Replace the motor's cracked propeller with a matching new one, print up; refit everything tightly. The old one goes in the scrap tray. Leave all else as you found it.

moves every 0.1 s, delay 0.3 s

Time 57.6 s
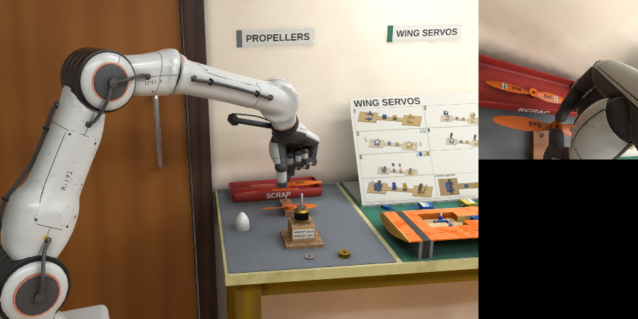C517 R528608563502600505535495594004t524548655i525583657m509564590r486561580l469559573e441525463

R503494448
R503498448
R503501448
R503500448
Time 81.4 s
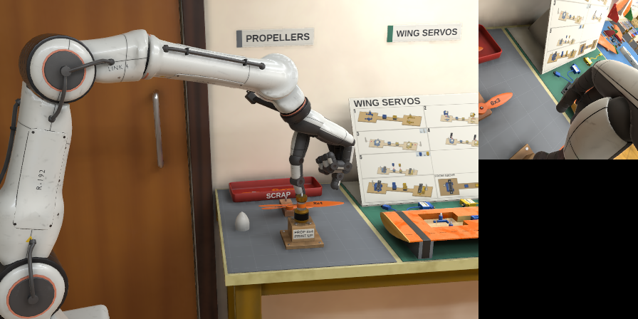C517 R543598524500600499587501550049t525518677i521613678m509562605r486557594l470555584e430519451

R474499493t497494500
R476499506t501491500
R485499518t505493500
R496500523t508499500
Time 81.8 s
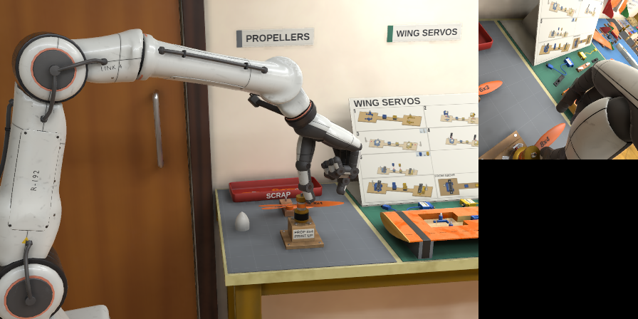C517 R543598515500600500586500550041t518526676i521613678m509562605r486557594l470555584e428518448

R511500521t507505500
R523500512t504508500
R525499493t501508500
R518499477t498506500
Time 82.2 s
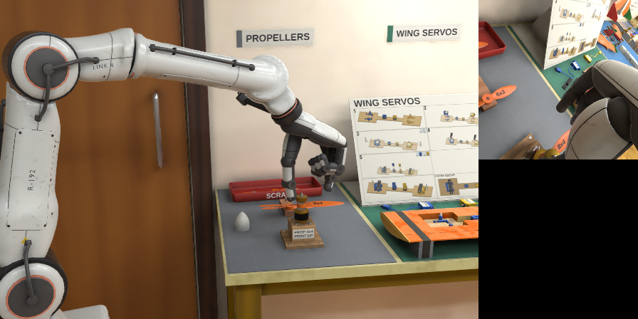C517 R539598522500600499586500550054t522512676i521613678m509562605r486557594l470555584e425518447

R499499472t495503501
R482499478t496500501
R474499493t497495501
R476500507t500492501
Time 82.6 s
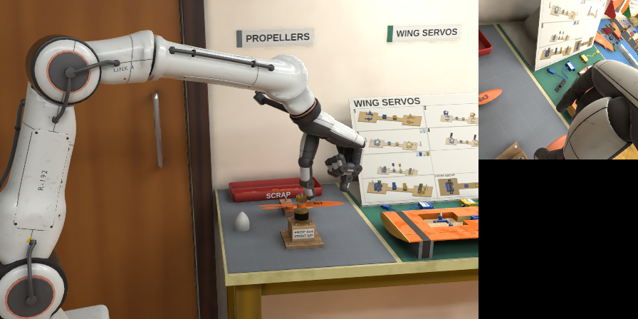C517 R548598519499600499587501550043t525524676i521613678m509562605r486557594l470555584e432520450

R484500518t505493500
R494500523t509498500
R500500516t510504500
R500500506t506507500
